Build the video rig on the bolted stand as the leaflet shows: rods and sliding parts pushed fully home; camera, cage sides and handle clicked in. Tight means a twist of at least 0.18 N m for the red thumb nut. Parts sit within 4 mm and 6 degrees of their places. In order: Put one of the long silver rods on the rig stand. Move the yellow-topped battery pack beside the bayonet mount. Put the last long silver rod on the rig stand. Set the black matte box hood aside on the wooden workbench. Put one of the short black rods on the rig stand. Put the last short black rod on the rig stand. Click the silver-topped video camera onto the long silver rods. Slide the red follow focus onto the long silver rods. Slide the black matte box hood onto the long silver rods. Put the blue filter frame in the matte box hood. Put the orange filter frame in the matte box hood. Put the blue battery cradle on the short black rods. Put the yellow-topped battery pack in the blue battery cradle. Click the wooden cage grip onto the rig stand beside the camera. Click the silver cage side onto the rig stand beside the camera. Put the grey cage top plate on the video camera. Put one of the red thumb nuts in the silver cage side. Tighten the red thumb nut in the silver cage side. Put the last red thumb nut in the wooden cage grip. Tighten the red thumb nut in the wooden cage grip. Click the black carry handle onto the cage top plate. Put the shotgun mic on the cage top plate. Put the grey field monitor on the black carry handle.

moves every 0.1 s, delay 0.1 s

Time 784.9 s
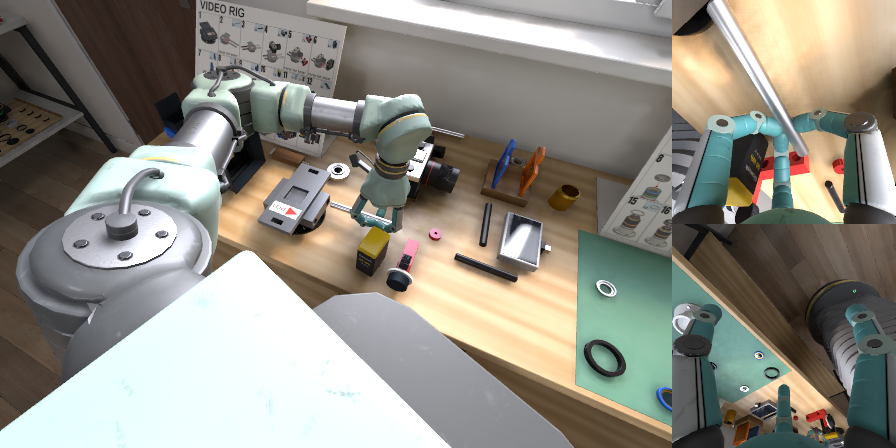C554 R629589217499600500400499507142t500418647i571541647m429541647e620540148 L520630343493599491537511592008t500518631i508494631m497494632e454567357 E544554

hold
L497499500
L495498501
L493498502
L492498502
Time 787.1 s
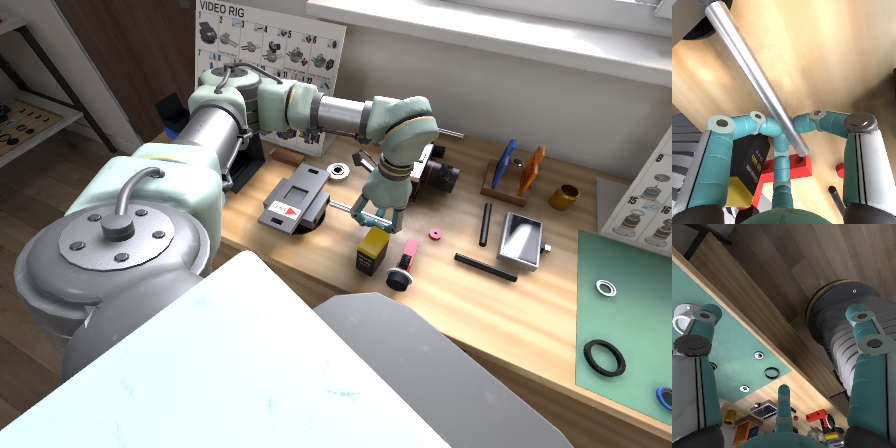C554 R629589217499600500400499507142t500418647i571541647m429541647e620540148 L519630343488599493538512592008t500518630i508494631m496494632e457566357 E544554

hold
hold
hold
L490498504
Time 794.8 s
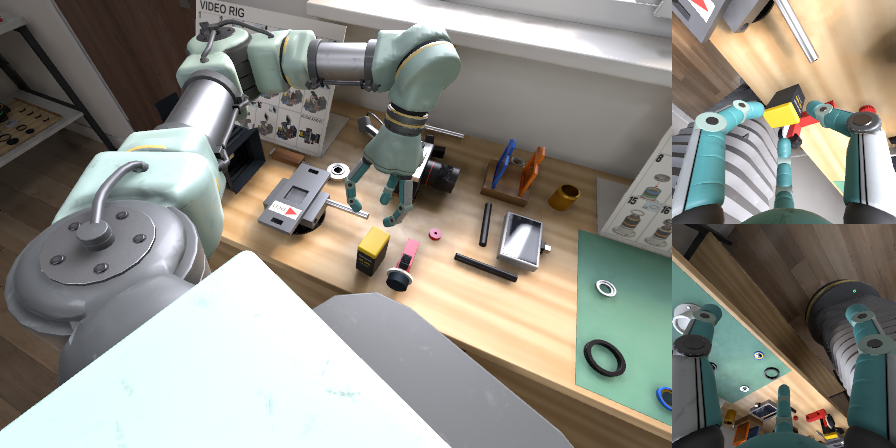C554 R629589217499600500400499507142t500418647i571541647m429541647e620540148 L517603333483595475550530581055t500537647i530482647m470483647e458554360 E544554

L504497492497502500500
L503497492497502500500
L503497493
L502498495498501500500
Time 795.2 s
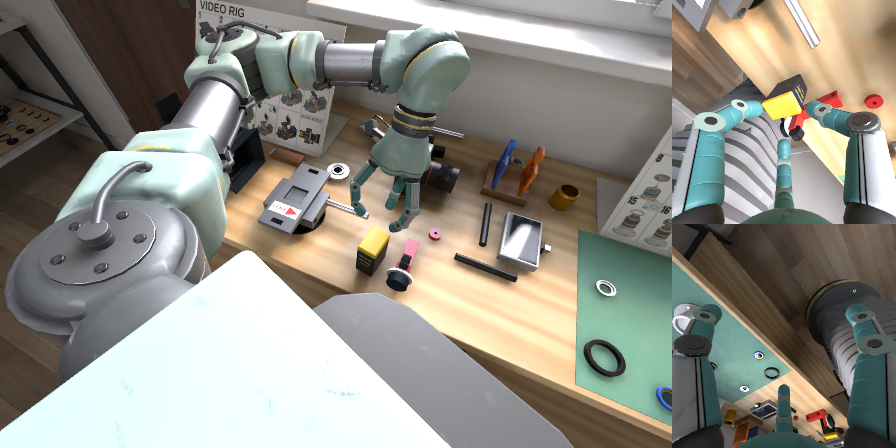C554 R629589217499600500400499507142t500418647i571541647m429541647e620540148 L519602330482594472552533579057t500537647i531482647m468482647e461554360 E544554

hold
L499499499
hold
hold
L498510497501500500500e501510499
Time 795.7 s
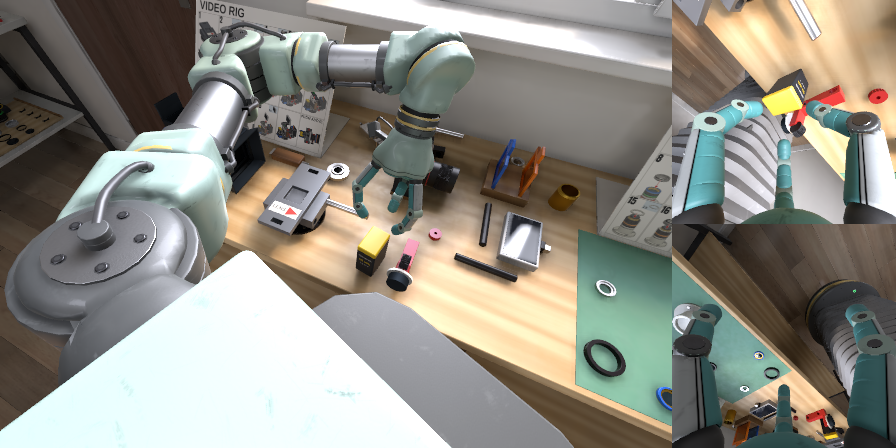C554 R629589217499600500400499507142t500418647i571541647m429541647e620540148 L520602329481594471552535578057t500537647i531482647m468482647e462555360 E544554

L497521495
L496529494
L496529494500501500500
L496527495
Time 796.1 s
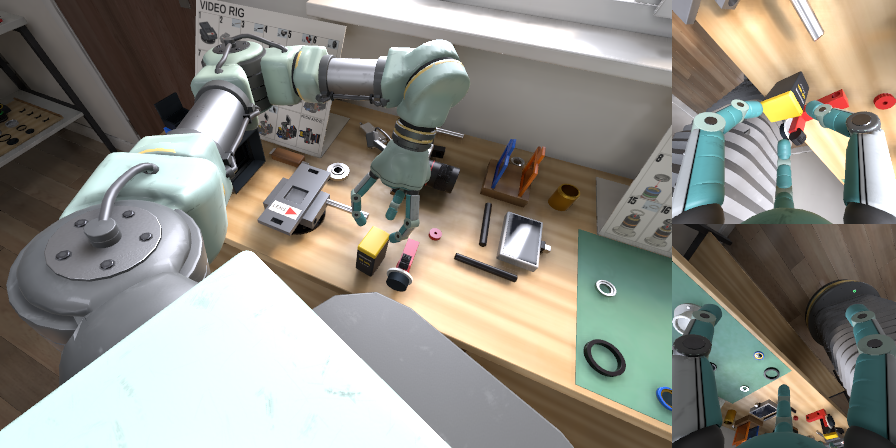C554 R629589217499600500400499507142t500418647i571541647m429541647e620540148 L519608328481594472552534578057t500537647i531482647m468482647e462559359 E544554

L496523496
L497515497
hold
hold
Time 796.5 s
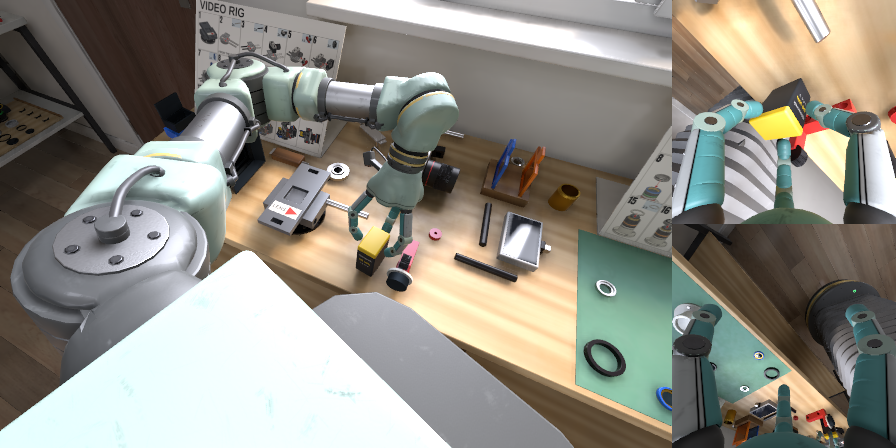C554 R629589217499600500400499507142t500418647i571541647m429541647e620540148 L518616326481594472553534578057t500537647i531482647m468482647e461564358 E544554

hold
L499499500
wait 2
Lt500491500i492505500m507504500
Lt500488500i490506500m510506500
Lt500492500i493504500m507504500
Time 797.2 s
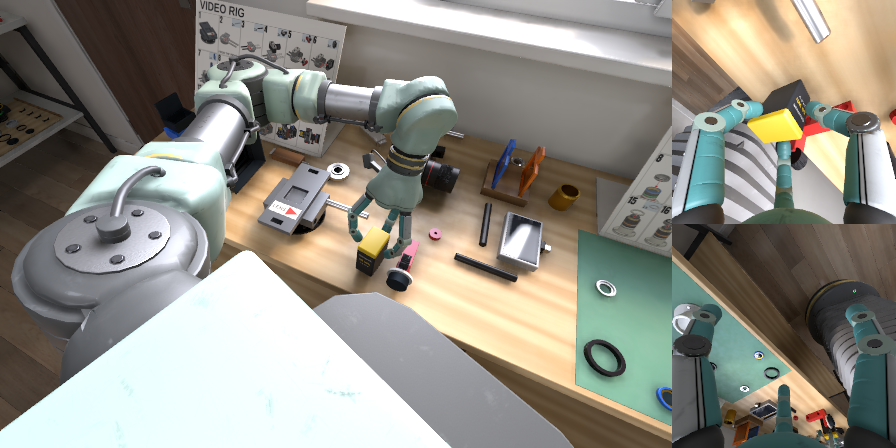C554 R629589217499600500400499507142t500418647i571541647m429541647e620540148 L518617326481594472553534578054t500535647i530483647m469482647e461564358 E544554

Lt500493497i488507495m511506496
Lt500483491i474514485m524514486
hold
Lt500479490i470516482m529515483
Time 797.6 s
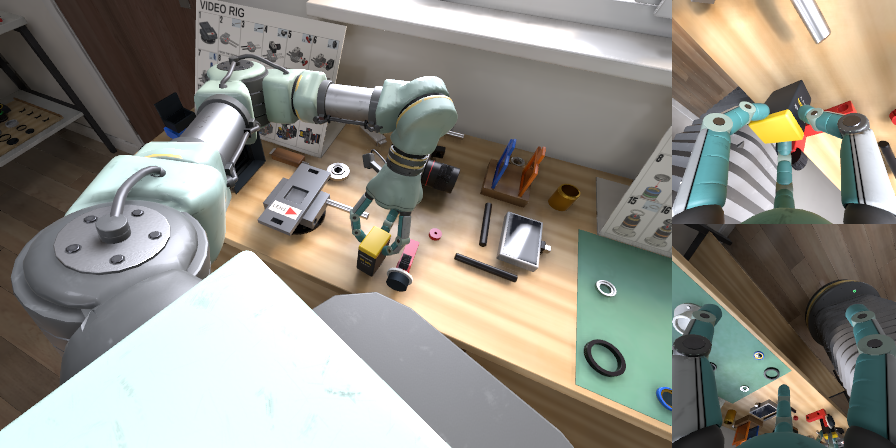C554 R629589217499600500400499507142t500418647i571541647m429541647e620540148 L518617326481594472553534578038t500526645i524487646m476487646e461564358 E544554

Lt500473485i463519474m536518475
Lt500469481i459522468m540520469
Lt500468480i458522465m542521466
hold
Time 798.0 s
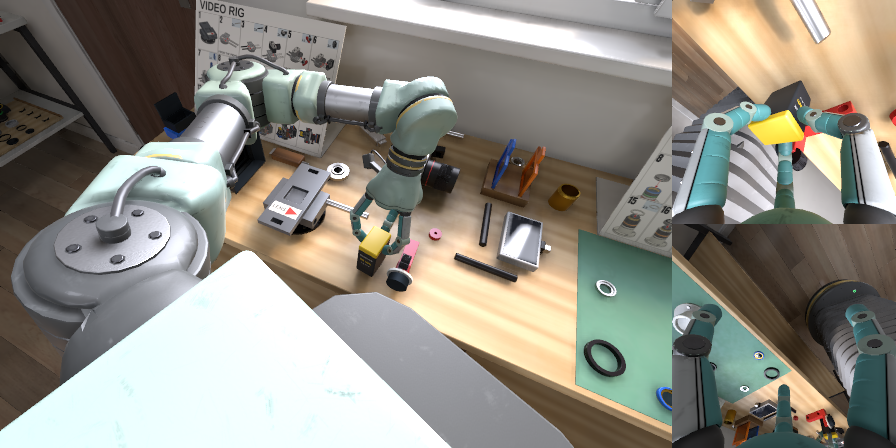C554 R629589217499600500400499507142t500418647i571541647m429541647e620540148 L518617326481594472553534578035t500524644i523488645m476488645e461564358 E544554

hold
Lt500470482
hold
L499497499
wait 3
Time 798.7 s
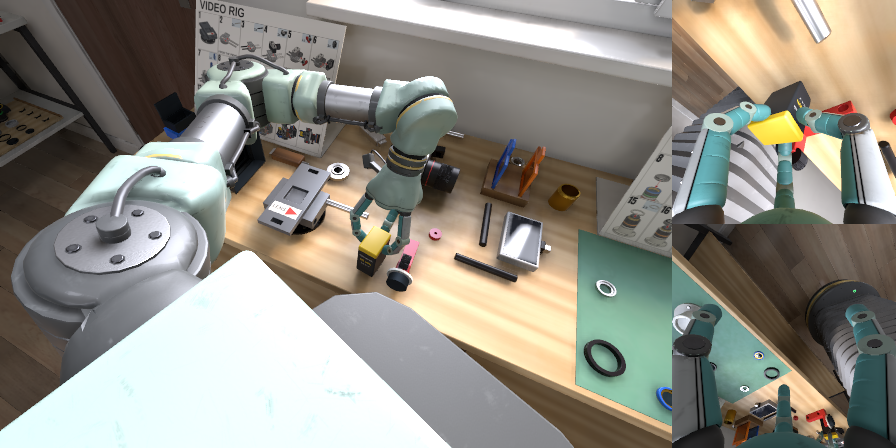C554 R629589217499600500400499507142t500418647i571541647m429541647e620540148 L518617326481594472553534578035t500524644i523488645m476488645e461564358 E544554

L499487500
L499476500
L499467500
L499467500
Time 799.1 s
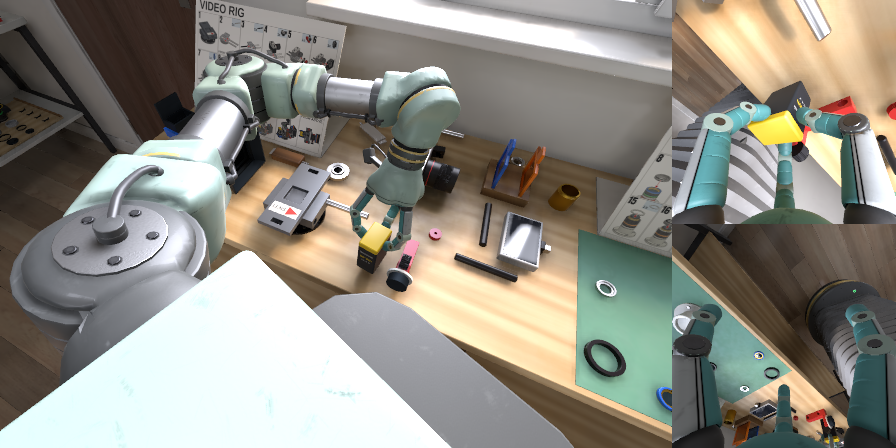C554 R629589217499600500400499507142t500418647i571541647m429541647e620540148 L518612326481594472553534578035t500524644i523488645m476488645e461562358 E544554

L499476499
hold
Li457522465m542520467
L499498500
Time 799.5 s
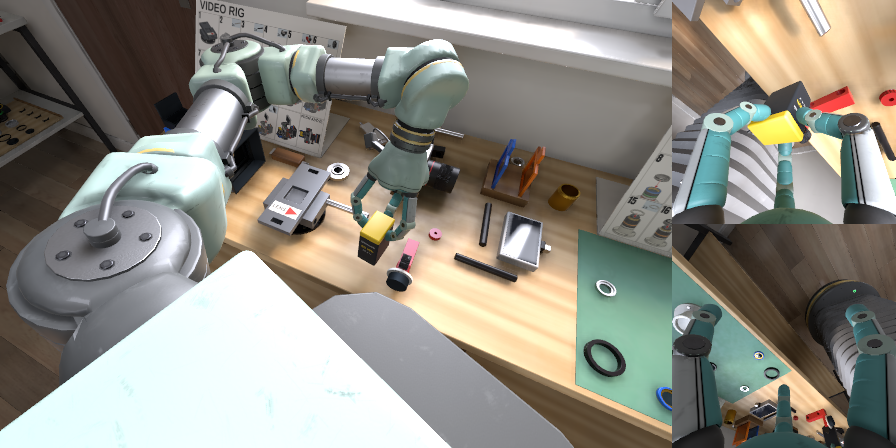C554 R629589217499600500400499507142t500418647i571541647m429541647e620540148 L518605326481594472553534578035t500524644i523488645m477488645e461558359 E544554

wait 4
L499499500
hold
hold
Li457521464m543520466
hold
hold
L500496511500499500500
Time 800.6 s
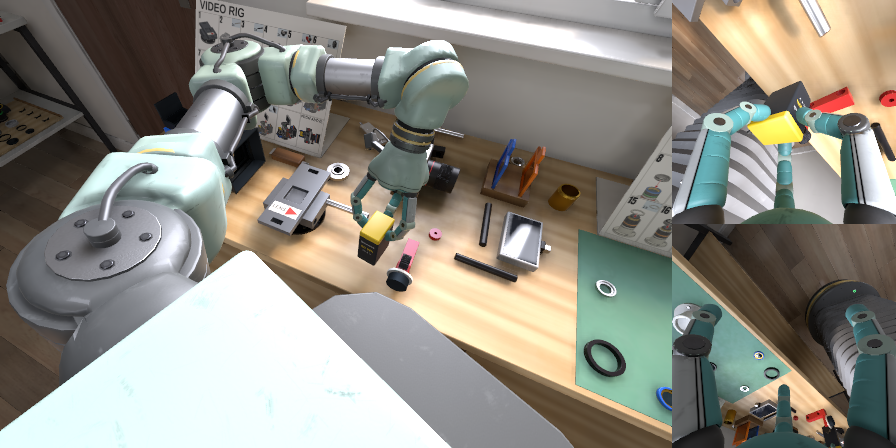C554 R629589217499600500400499507142t500418647i571541647m429541647e620540148 L518606326481594472553534578035t500523644i523488645m477488645e461558359 E544554

L501493524500498500500
L502490540500497500500
L503488550500496500500t500471483
L503488556501495500500
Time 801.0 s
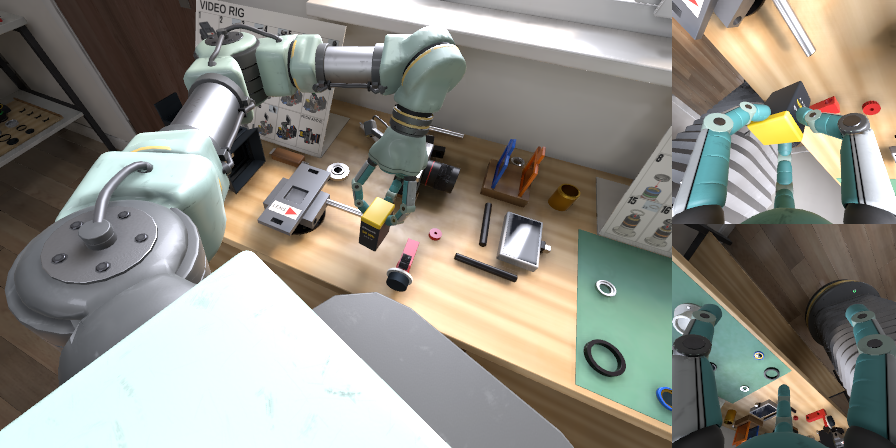C554 R629589217499600500400499507142t500418647i571541647m429541647e620540148 L519604336481594471551534579035t500523644i523488645m477488645e460555359 E544554

L503489559501495500500
L503495560501495500500
L504501560501495500500
L504508559501495500500
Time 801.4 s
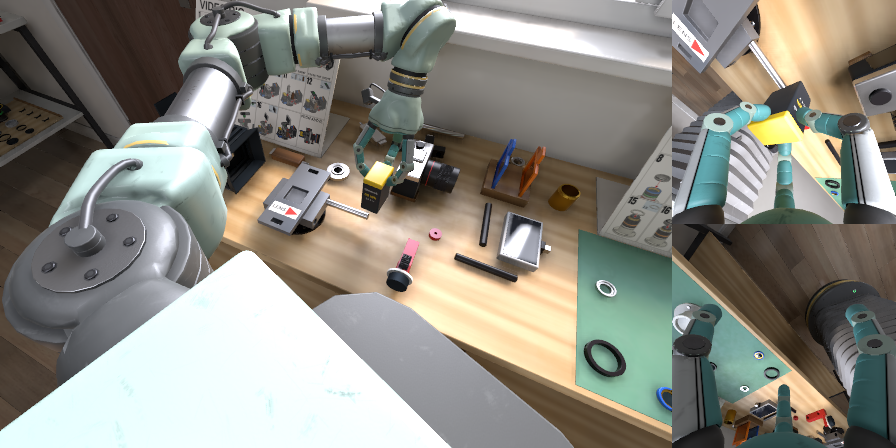C554 R629589217499600500400499507142t500418647i571541647m429541647e620540148 L520602356483594470546534582035t500523644i523488645m477488645e461549360 E544554

L504511558501495499500
L503513555501496499500
L503514550501496500500
L502518535t500472484i456521463m543520465
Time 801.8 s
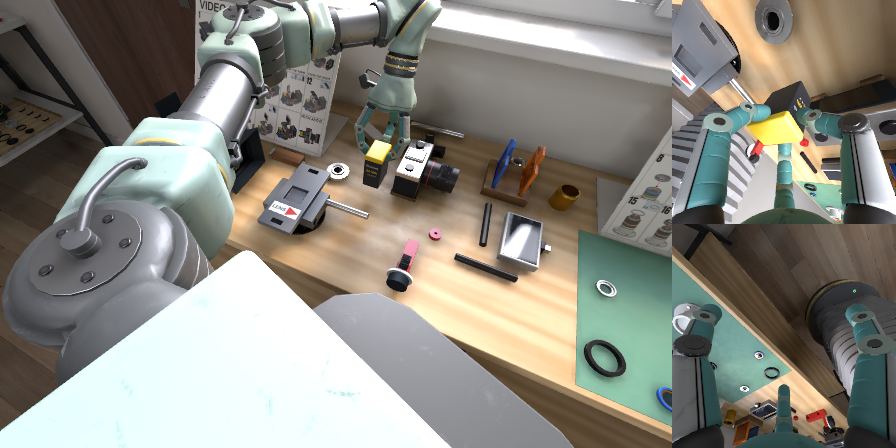C554 R628589217499600500400499507142t500418647i571541647m429541647e620540148 L522606377485594469541534585035t500523644i523488645m477488645e468547360 E544554

L501520518
L499515505
L499507500
hold
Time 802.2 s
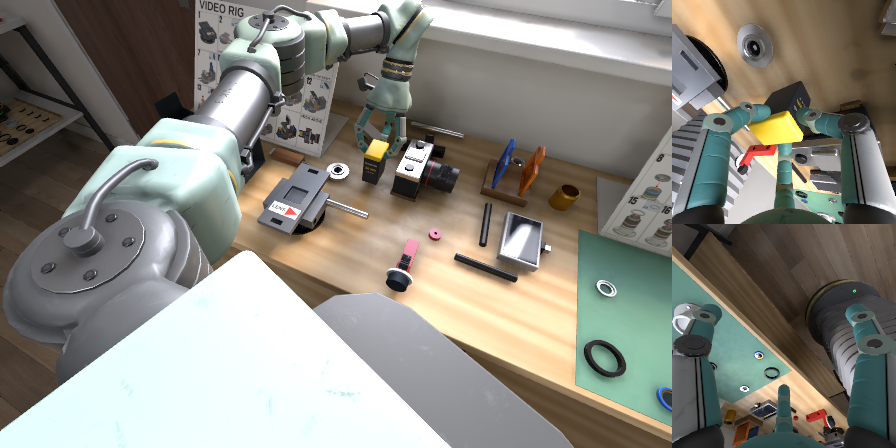C554 R628589217499600500400499507142t500418647i571541647m429541647e620540148 L522613384485594470540534585035t500524644i523488645m477488645e475550359 E544554

hold
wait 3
L500497498m544519464
hold
hold
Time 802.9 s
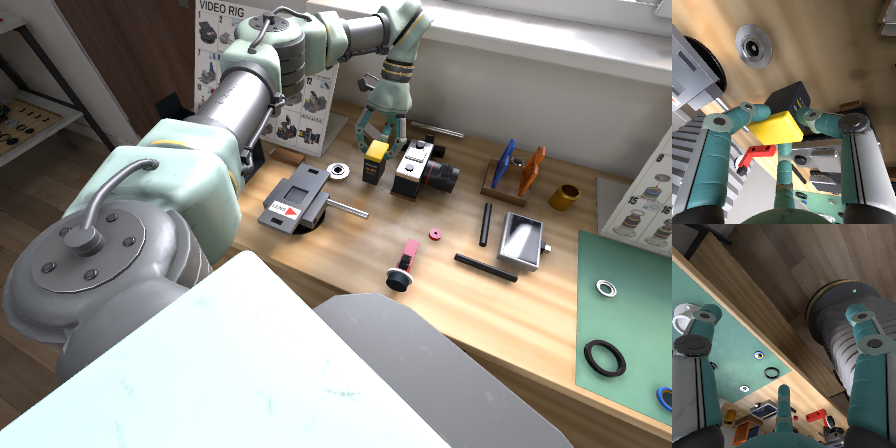C554 R628589217499600500400499507142t500418647i571541647m429541647e620540148 L522613384485594470540533586035t500524644i523488645m477488645e475550359 E544554

hold
L499502499
L499507499
L499510499
L499510499
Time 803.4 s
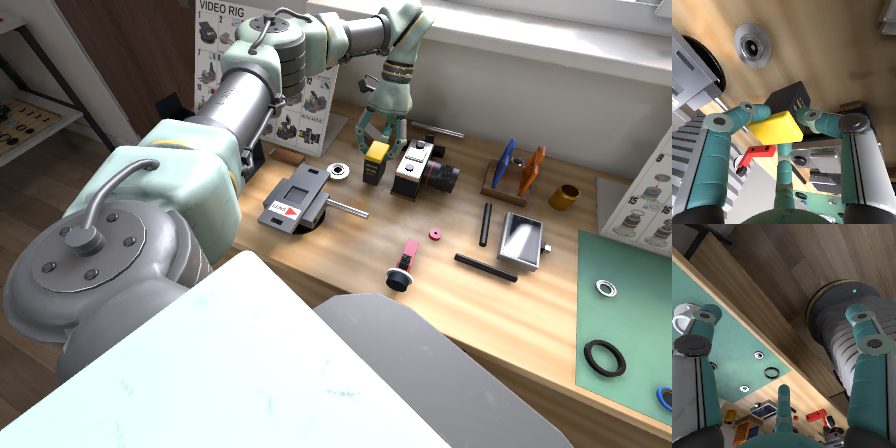C554 R628589217499600500400499507142t500418647i571541647m429541647e620540148 L523614384485594470540533586035t500523644i523488645m477487645e475551359 E544554

L499506499t500473485i455520462
hold
hold
hold
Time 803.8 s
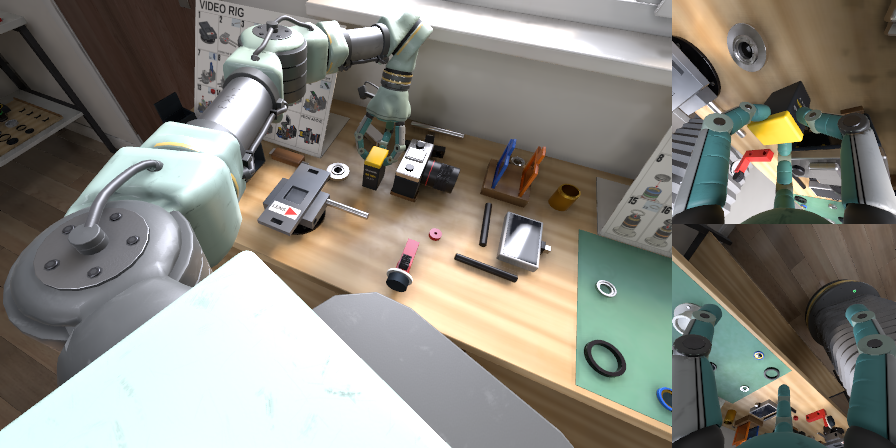C554 R628589217499600500400499507142t500418647i571541647m429541647e620540148 L523617384485594470540533586035t500524644i523487645m477487645e475553359 E544554

Lt500491495i469514480m530513481
Lt500515500i507495499m493495499
Lt500520499i513492499m487492499
Lt500521499i513490499m487489499
L498499499t500504500i513490500m488491500
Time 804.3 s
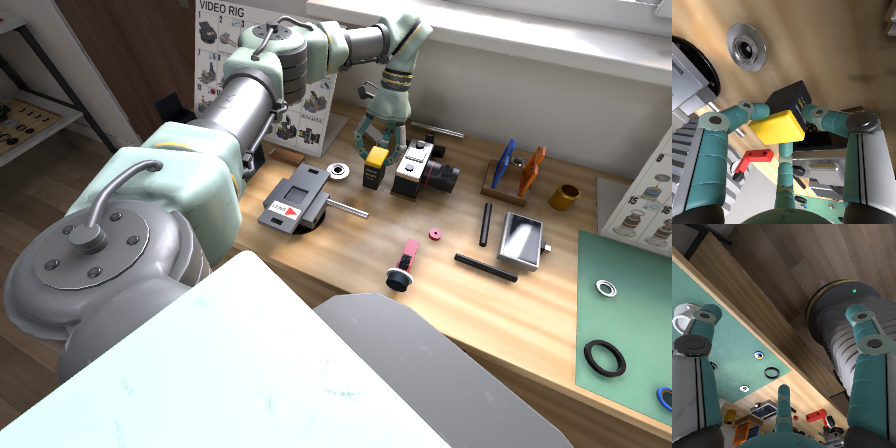C554 R628589217499600500400499507142t500418647i571541647m429541647e620540148 L523617384486594470540533586049t500535644i528486644m472486644e475553359 E544554

Lt500494502i501498501m499499502
Lt500491503i496502502m504503503
Li494504502m506504502
L499499499
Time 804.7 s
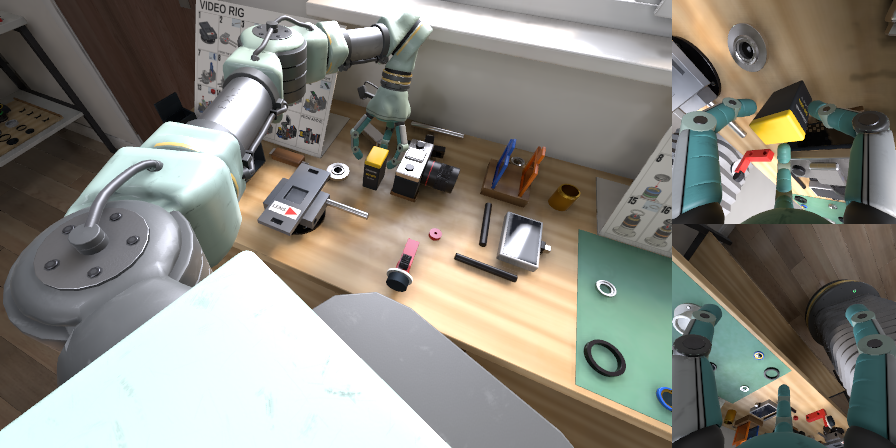C554 R628589217499600500400499507142t500418647i571541647m429541647e620540148 L523617384485594470540533586064t500538645i536479645m464479645e475553359 E544554

Li497502501
hold
hold
hold
L501493501
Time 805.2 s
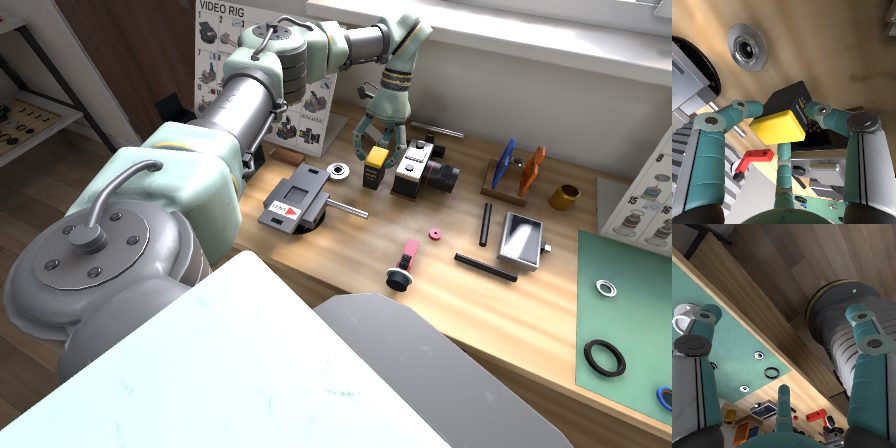C554 R628589217499600500400499507142t500418647i571541647m429541647e620540148 L523617384485594470540534586056t500536646i531482647m468482646e475553359 E544554

L502486503
L503476506
L504471507
L504470508
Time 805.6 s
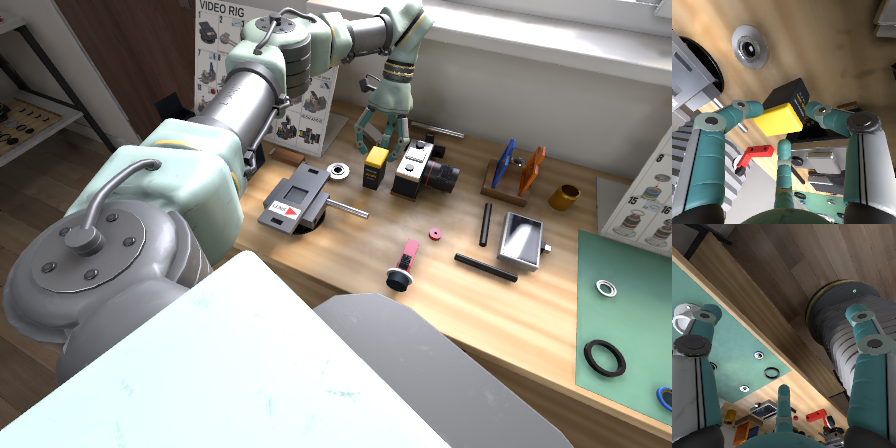C554 R628589217499600500400499507142t500418647i571541647m429541647e620540148 L524612385486594470540533586056t500536646i531482647m468482646e477550359 E544554

L503474507
L501483504
hold
hold
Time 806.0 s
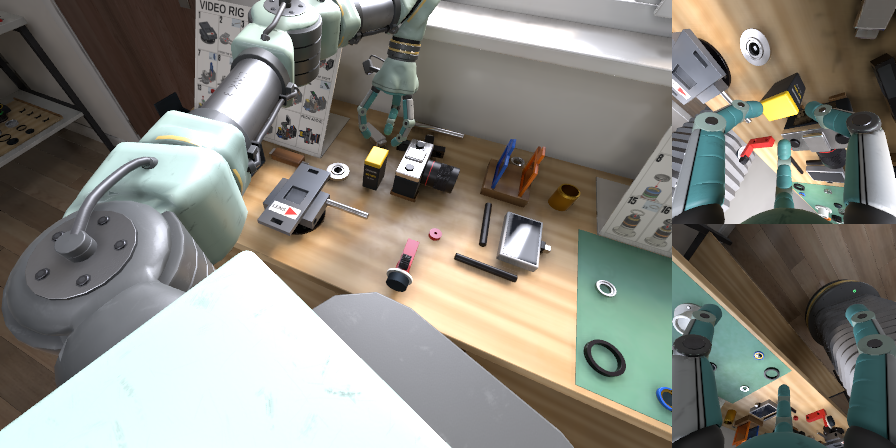C554 R628589217499600500400499507142t500418647i571541647m429541647e620540148 L525604388486594470540533586056t500536646i531482647m468482646e481545358 E544554

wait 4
L498499499
hold
hold
L497496511509498503500t500493501i492505500m507504501
L496494524518496506500t500489501i490506500m510505501
L496492538527494509500t500490500i495503499m510505500
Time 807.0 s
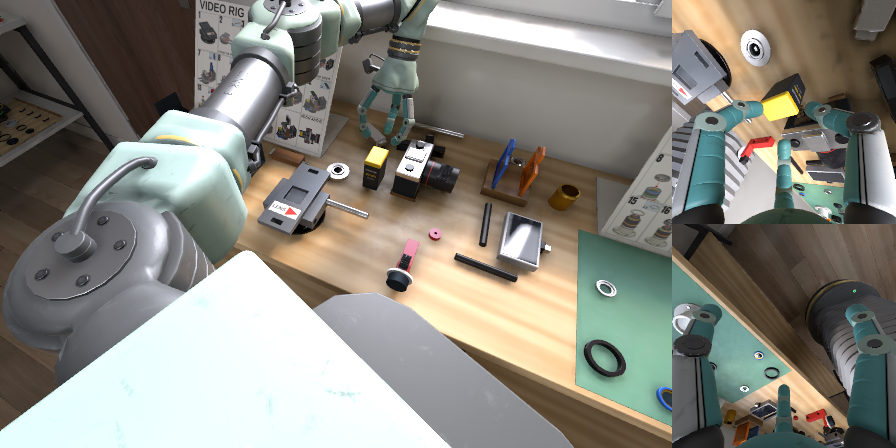C554 R628589217499600500400499507142t500418647i571541647m429541647e620540148 L525604389485595472539532586053t500534646i529483647m470483646e481544358 E544554

L498494544532493509500i495503500m505503500
L502495548535494507500t500497498i495503498m504503498
L507497549536495504500t500492497i488507496m509506496
L513497548537497500500t500500501i499500500m501500500
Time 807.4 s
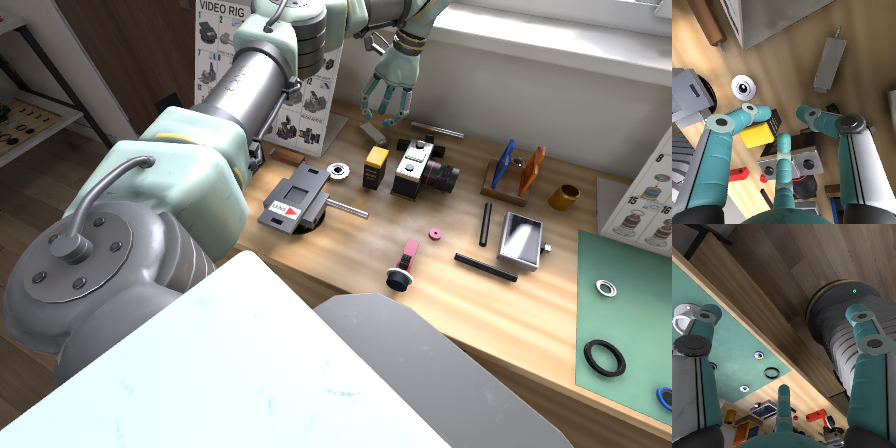C554 R628589217499600500400499507142t500418647i571541647m429541647e620540148 L524603404476597505530503595033t500524646i521488647m478488647e482542358 E544554

L518497546536499497500e509505498
L524495542534502494500t500504502i505497502e508506498
L528494536531505492500m498499501e509503498
L532494528527507490500e507504498
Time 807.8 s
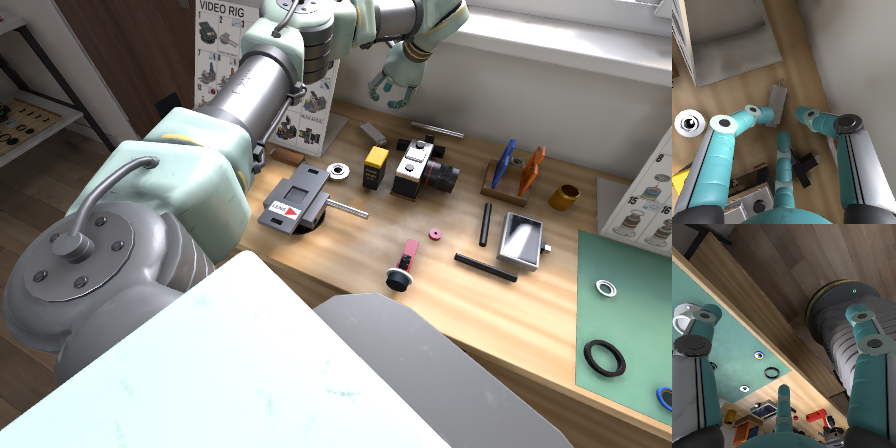C554 R628589217499600500400499507142t500418647i571541647m429541647e620540148 L530602422476586544527462588030t500524647i519489646m480488646e485543357 E544554

L533494521523508488500e507501499
L535496515519509487500e506503498
L536498510516510486500e506503498
L538503505514512486500e506509499
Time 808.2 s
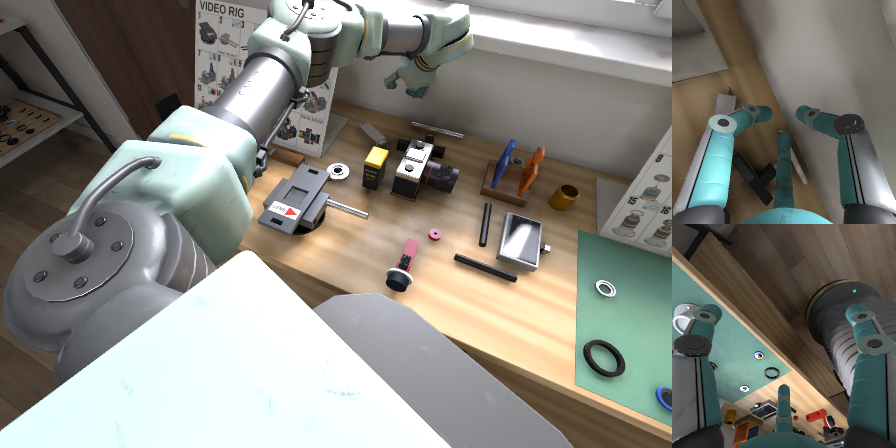C554 R628589217499600500400499507142t500418647i571541647m429541647e620540148 L542600432492571570527435570032t500524647i520488646m480488647e486544357 E544554

L541506500511513485500e505514498
L542515494508515485500e505522499
L542523489506516485500
L536527487504515488500
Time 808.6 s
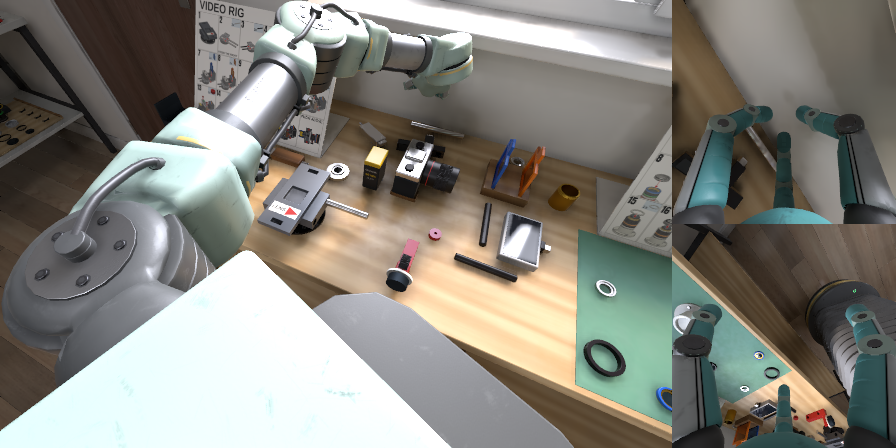C554 R628589217499600500400499507142t500418647i571541647m429541647e620540148 L557601433514560579524421556032t500524647i520488646m479488647e487547356 E544554

L528525487502512490500
L516516491500508494500
L506508495
L500501499500501499500
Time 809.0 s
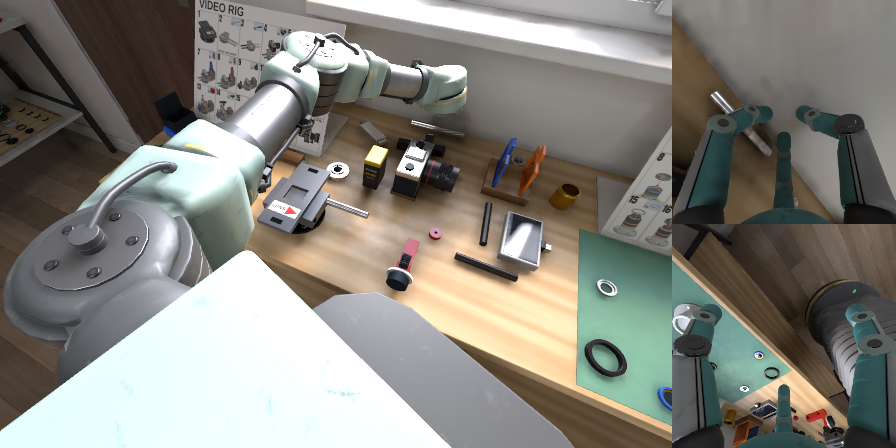C554 R628588217499600500400499507142t500418647i571541647m429541647e620539148 L569610429534555577522416550032t500524647i520488646m479488647e488555356 E544554

hold
hold
L499498499
hold
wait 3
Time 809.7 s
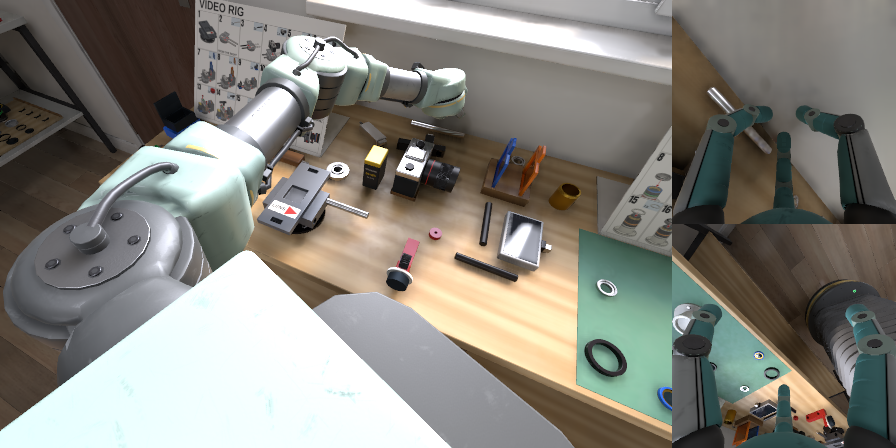C554 R628588217499600500400499507142t500418647i571541647m429541647e620540148 L570610429535554576522416550032t500524647i520488646m479488647e488556356 E544554

L499498500
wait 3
Lt500489500i511494500m490494500
Lt500480495i516491502m485491502
Lt500479493i519489503m480489503
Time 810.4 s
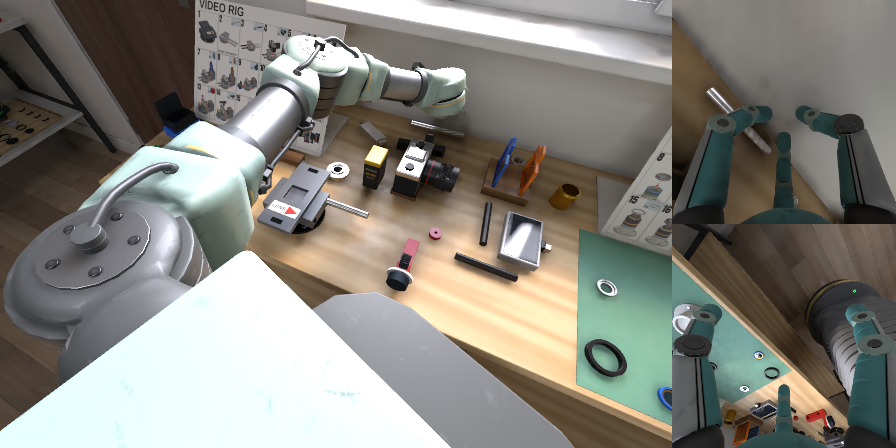C554 R628588217499600500400499507142t500418647i571541647m429541647e620540148 L570610429535554576522416550033t500522647i522487647m478487647e488556356 E544554

Lt500480492i520489502m480489502
Li520489500m480489500
Lt500493497i520489498m480488498
Li520488496m480488496
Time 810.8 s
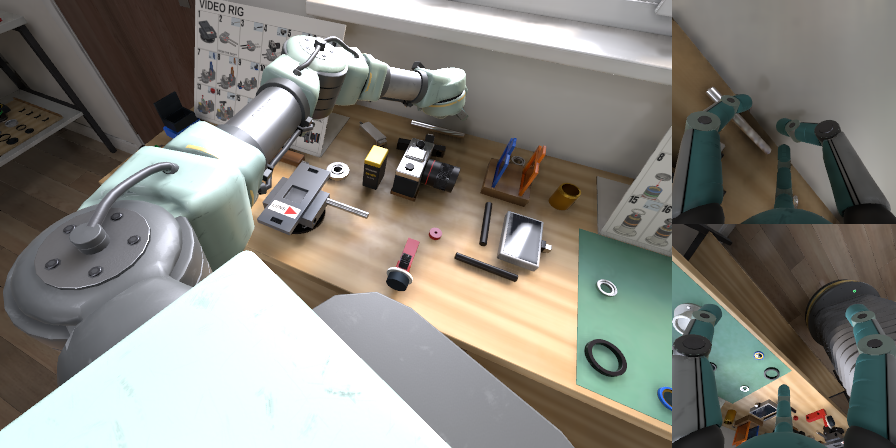C554 R628588217499600500400499507142t500418647i571541647m429541647e620540148 L570610429535554576522416550056t500497639i546474649m454474650e488556356 E544554

Li520488494m480488494
Li518489493m481489493
Lt500498497i514492495m485492494
Li510494496m489494495
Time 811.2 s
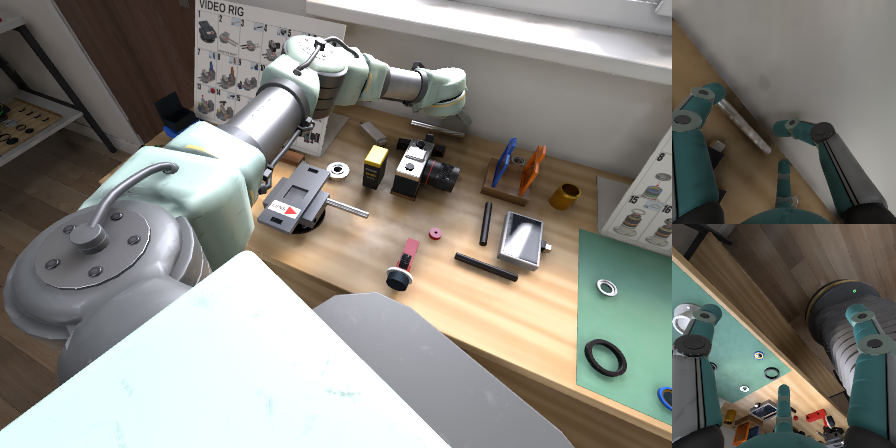C554 R628588217499600500400499507142t500418647i571541647m429541647e620540148 L570610429535554576522416550095t500494638i569460644m430460644e488556356 E544554

Lt500501500i507496497m492495496
Li507496497m494496497
L498499500i506497497m495497498
L499505502i506497497m495497498
